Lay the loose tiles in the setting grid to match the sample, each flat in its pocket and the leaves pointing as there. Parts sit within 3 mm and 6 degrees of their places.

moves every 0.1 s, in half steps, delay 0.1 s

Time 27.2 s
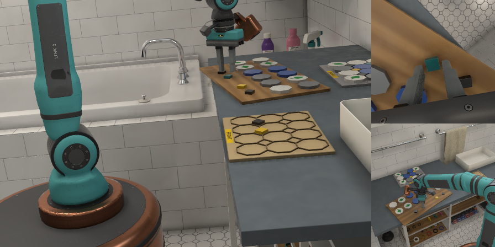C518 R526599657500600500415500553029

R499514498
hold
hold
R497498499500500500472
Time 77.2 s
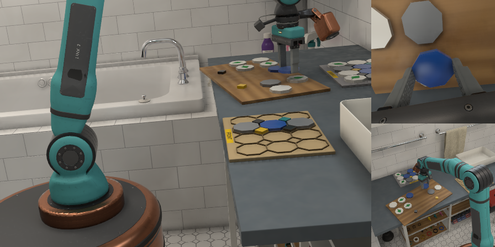C518 R570595625500600500460500592057

R484492368500462500500
R484492368500462500500
R485494368498462499500
R487494368498462499500
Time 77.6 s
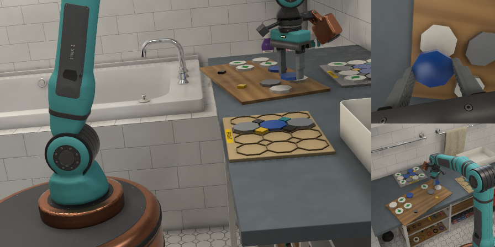C518 R567594601500600501439499579057

R487496369497462500500
R486496369497462500500
R486498369497462500500
R484498369500462500500
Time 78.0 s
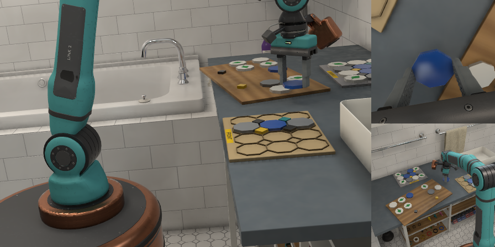C518 R565594577500600500422500562057

R485500369500462500500
R484500369498462501500
R485500370497462499500
R486502369497462499500
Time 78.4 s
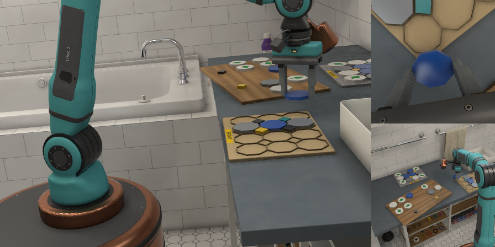C518 R562594553500600501409500541057

R486504370498462501500
R486504370498462501500
R487506380498462501500
R488508394498464500500
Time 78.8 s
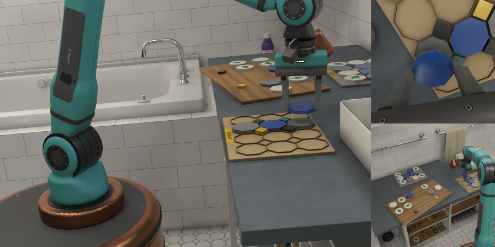C518 R560596529500600501402500518057

R491510420498468500500
R493512444500476500500
R496510470
R498508488
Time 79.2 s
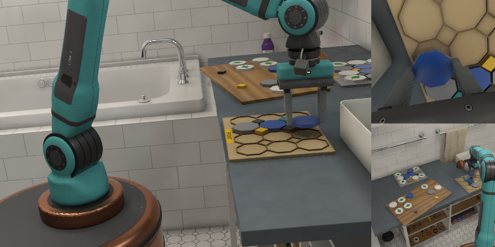C518 R559598517500600501400500502057

R498506498498498500500
hold
R498498502
hold
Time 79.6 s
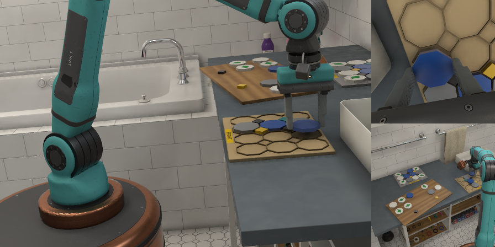C518 R559599517499600500400499501057

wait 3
R498496502
hold
hold
R498504502
R498514500
R498516500
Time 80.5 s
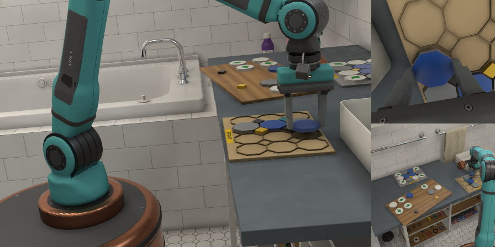C518 R559600517499600500400499501057

R498512500
R498504502
R498502502500500498514
hold
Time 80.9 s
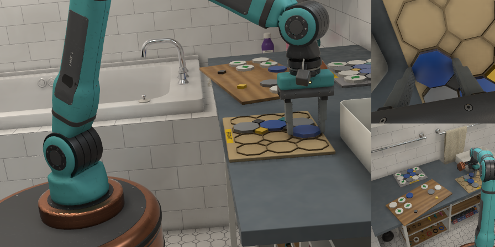C518 R559603517500600500400500501067

R498498500
hold
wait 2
R498478504
R498460512
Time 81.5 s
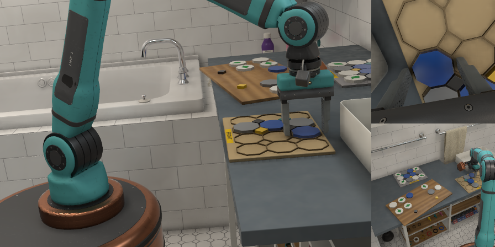C518 R559603517500600500400500501071

R499450542500498500500
R499454574
R499464602500494500500
R499472612500492500497
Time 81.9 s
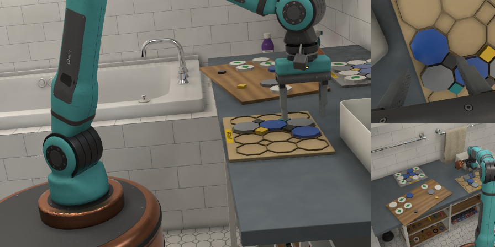C518 R559594528500600500400500500071

R499482618500490500500
R499486618502490500500
R499488618502490500500
R498490618502490500497
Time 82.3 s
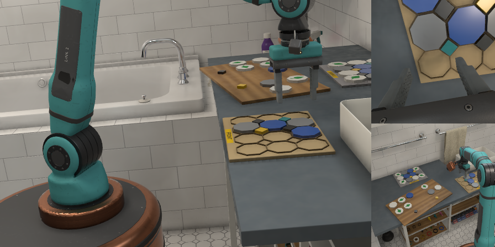C518 R559592549500600500400500493068

R498492620500492500500
R498494620500492500500
R500496619502492500500
R501500619502490500500
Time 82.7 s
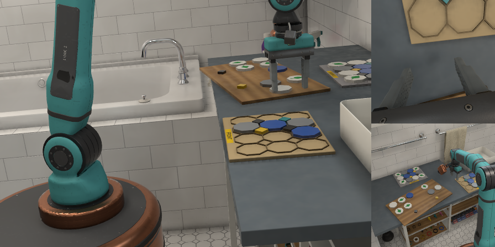C518 R559591571499600499401499488065

R499500619502490498500
R500502619500490498500
R498506617502490498500
R499508611502490500500
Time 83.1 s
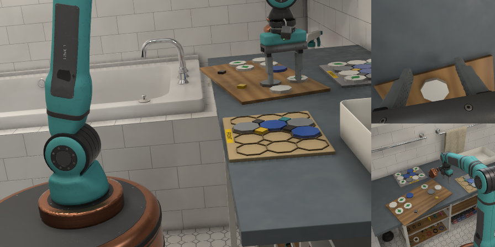C518 R560592592500600499402500482065

R499512591502492500500
R499512567
R498514538
R498512518500498500500
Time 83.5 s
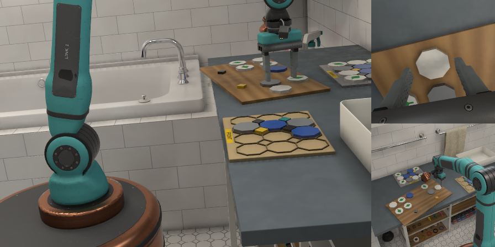C518 R560595605500600500402500478065

hold
hold
hold
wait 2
R498514501
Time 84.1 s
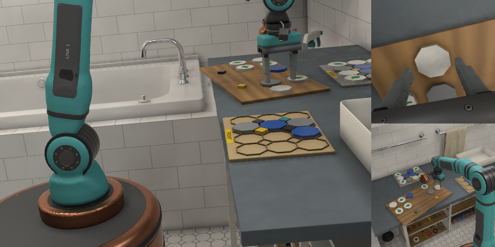C518 R560596606500600500403499478065

R498530501
R498538501
R498530501
R498516501
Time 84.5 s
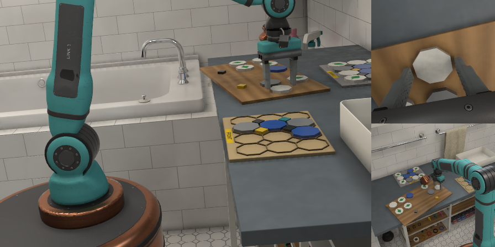C518 R560602606499600500403499478065

hold
hold
R498498500500500498460
R498498500500500500460
R498498501500500500460
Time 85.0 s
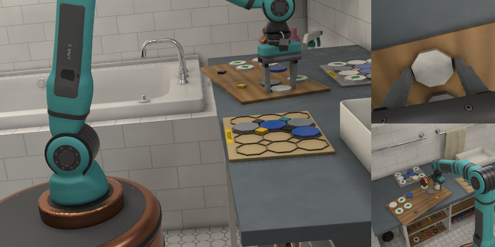C518 R560603606500600500403500478058

R498498502500500500490
R498498502500500500490
R498498502500500500490
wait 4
R498478500
R496462491
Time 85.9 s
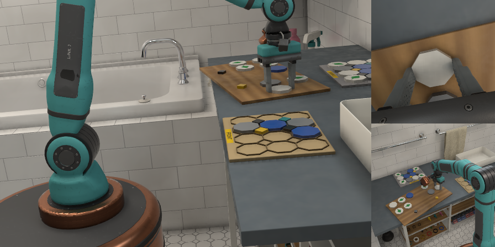C518 R560603606500600500403500478057

R488456456500502500500
R476468418500506500500
R467480390500510500500
R462488379500514500500
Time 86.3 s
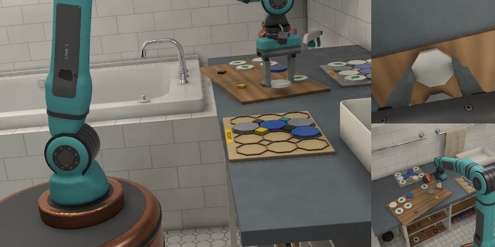C518 R558597599500600500402500479057

R463492375498514500500
R464496374498516500500
R464498374498514500500
R463500375498516500500
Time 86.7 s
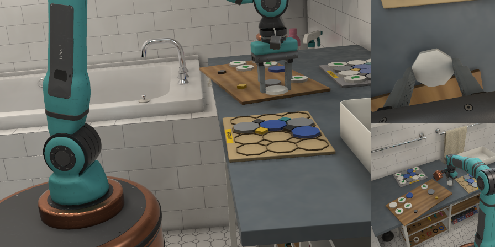C518 R551596574500600501401500489057

R465502382498514500500
R470506396498514500500
R476508421498512500500
R484510444498510502500
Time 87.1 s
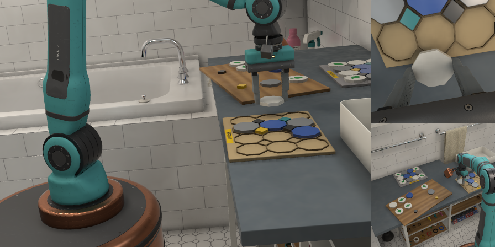C518 R545597554500600501400500498057

R490510470
R496508486
R496504498
R498500500
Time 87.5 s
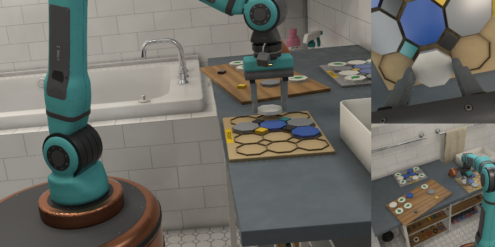C518 R544599548499600500400499501057

hold
hold
R498506502
R498514502
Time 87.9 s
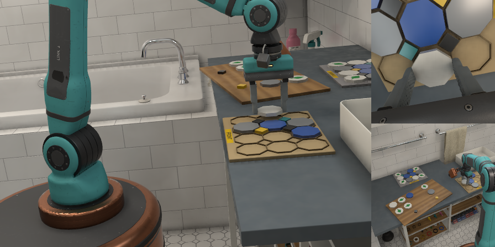C518 R544599548499600500400499501057

R498516502
R498512500
R496506500
R496504500500500498514
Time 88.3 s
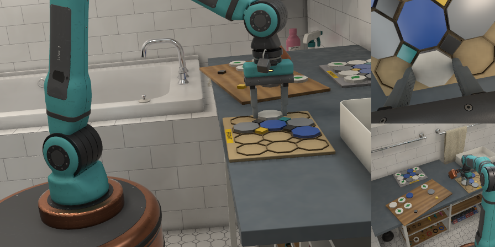C518 R544603548499600500400499501057

R498500502
hold
hold
hold
hold
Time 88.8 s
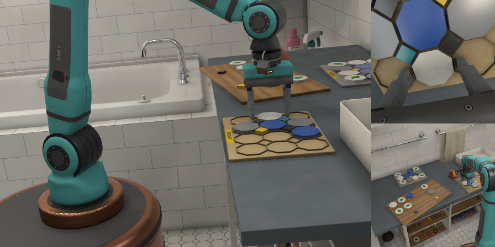C518 R544603548500600500400500501071

R498480504
R498462512500502500500
R500454546500504500500
R505458584500506500500
R508468614500508500500
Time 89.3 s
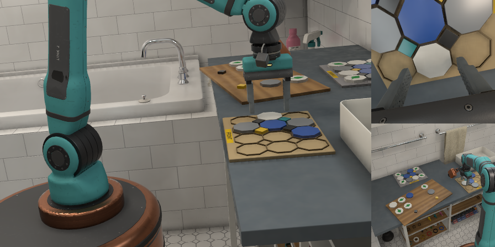C518 R544597553500600500400500503071

R510476626500510500497
R509482630500512500500
R510486632502514500500
R508488632502514500500
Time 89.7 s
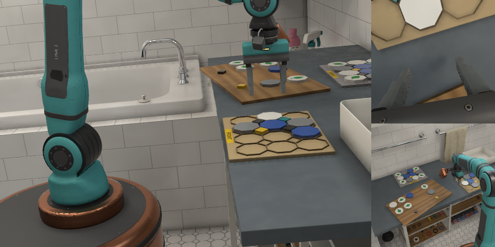C518 R546593575500600499400500509068

R509490632502514500497
R508492632502512500500
R509492632502512500500
R510492632502514500500
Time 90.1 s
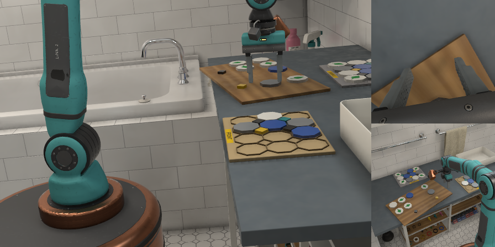C518 R548592596499600499401500517065

R510494632502514500500
R511496632502514500500
R510496633502512500500
R509496634502512500500
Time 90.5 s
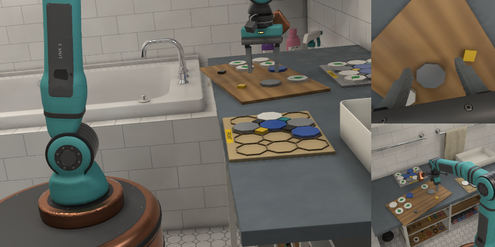C518 R550591619499600500403500525065

R510498632502514499500
R510498633502514499500
R511500631502514499500
R510500632502514499500
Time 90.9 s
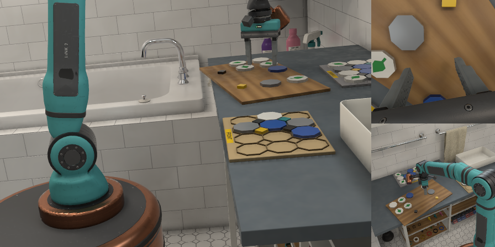C518 R552591646500600500406500534065

R511500633502514499500
R511502631502512499500
R512502632502512499500
R510504631502514499500
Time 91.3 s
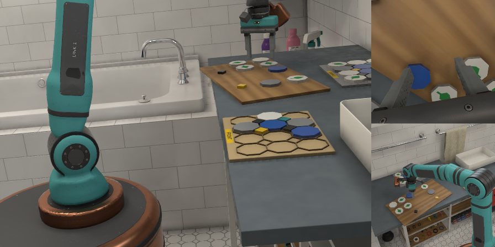C518 R554591670500600500409500542065

R510504630500514500500
R510508627500514500500
R509510620502512499500
R507512596502510499500
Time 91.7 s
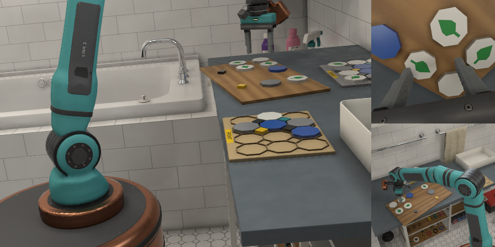C518 R556592691500600499413500549065

R505510569502508499500
R502510538
R501510516
hold
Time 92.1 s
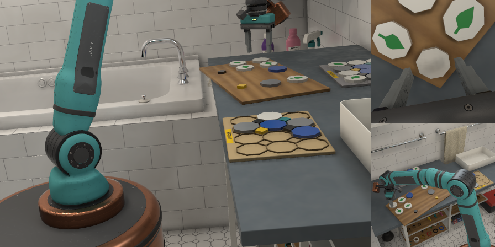C518 R558595706500600499415500553065

R499502498
hold
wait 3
R501498497
hold
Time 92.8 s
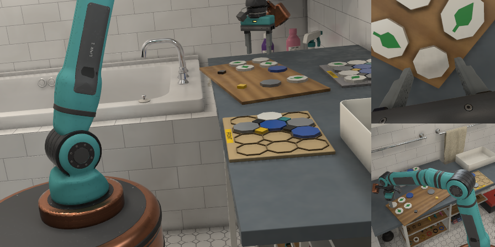C518 R558596706500600500415500553065

R500496496
hold
hold
R499498498
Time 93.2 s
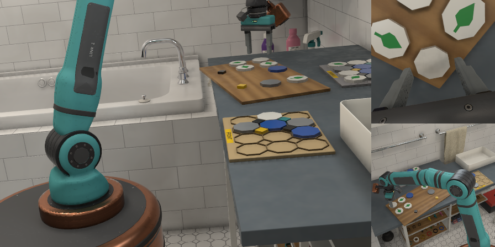C518 R558596706500600500415500553065

R500500500
R503506501
R504514500
R504520500
R502522499
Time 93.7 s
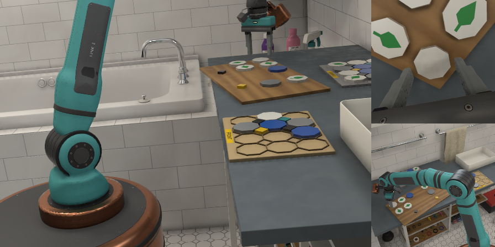C518 R558598706500600500415500553065

R499522498
R499520498
R499514498
hold
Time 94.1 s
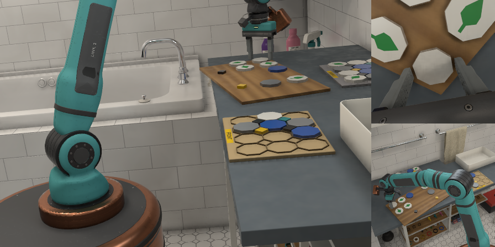C518 R559602706500600500415500553065

hold
R499498498500500500460
R499498498501500502460
R499498498501500502460
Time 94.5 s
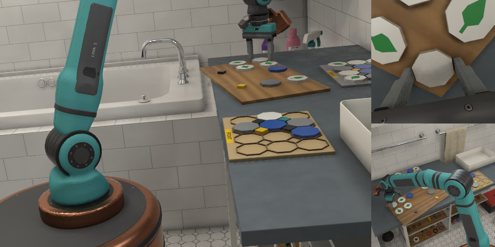C518 R559603706500600500415500553057

R499498498500500500490
R499498498500500500490
R499498498500500500490
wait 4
R498478497
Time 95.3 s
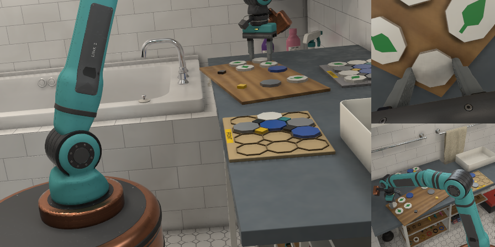C518 R559603706500600500415500553057

R497462488
R492456453
R485466415500502500500
R480476385
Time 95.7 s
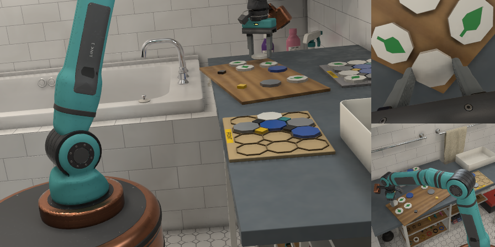C518 R558597699500600500415500553057

R479484374500504500500
R478488369500504500500
R479490368499506498500
R478492368
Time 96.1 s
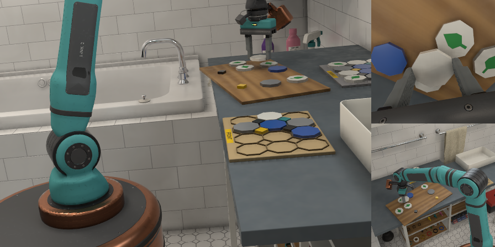C518 R554595676500600501417499556057

R479492369497506499500
R478494369
R478494371498504501500
R479494370500504500500
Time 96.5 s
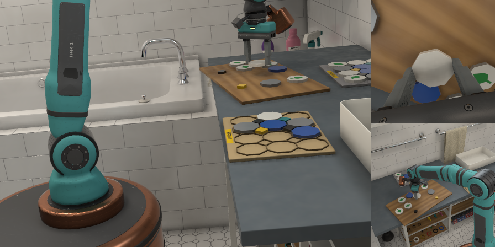C518 R550594653500600500419500558057

R478494370500506500500
R479496369
R477496370497504500500
R478496369497504500500
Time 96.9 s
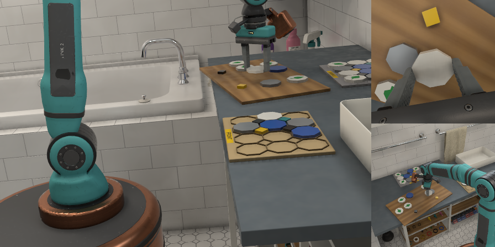C518 R546594629500600501420499560057

R477496369497506500500
R479496369
R478498369497504500500
R478500371497504500500
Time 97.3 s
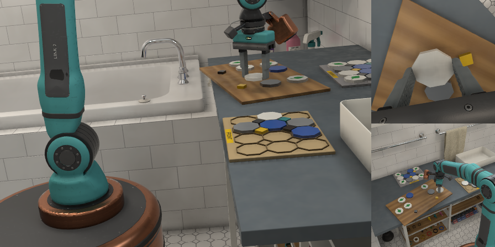C518 R542594605500600501422499563057

R479498370498506501500
R478498370
R479498369499504498500
R479500371499504498500
